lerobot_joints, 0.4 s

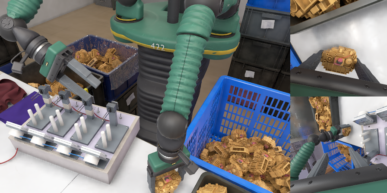R joints 12 46 4 83 53 75 -37, 560 -71 299, -4 81 -58, 2 -58 -81, 62. L joints -5 68 -5 72 7 40 44, 590 181 31, 0 0 -100, 73 -68 0, 90. Torso joints 679. Camera 962 275 685, -71 -31 -63, -40 92 -1
{"right_j1.pos": 12.1, "right_j2.pos": 46.1, "right_j3.pos": 3.7, "right_j4.pos": 82.5, "right_j5.pos": 52.6, "right_j6.pos": 75.2, "right_j7.pos": -37.3, "right_grip.pos": 56, "left_j1.pos": -4.6, "left_j2.pos": 68.5, "left_j3.pos": -5.0, "left_j4.pos": 72.0, "left_j5.pos": 7.5, "left_j6.pos": 39.7, "left_j7.pos": 44.3, "left_grip.pos": 82, "t1.pos": 678.7}

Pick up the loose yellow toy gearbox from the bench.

{"right_j1.pos": 11.9, "right_j2.pos": 46.2, "right_j3.pos": 3.8, "right_j4.pos": 82.5, "right_j5.pos": 52.7, "right_j6.pos": 75.0, "right_j7.pos": -37.1, "right_grip.pos": 56, "left_j1.pos": -1.6, "left_j2.pos": 59.3, "left_j3.pos": -0.9, "left_j4.pos": 77.1, "left_j5.pos": 5.4, "left_j6.pos": 43.2, "left_j7.pos": 33.4, "left_grip.pos": 78, "t1.pos": 678.7}
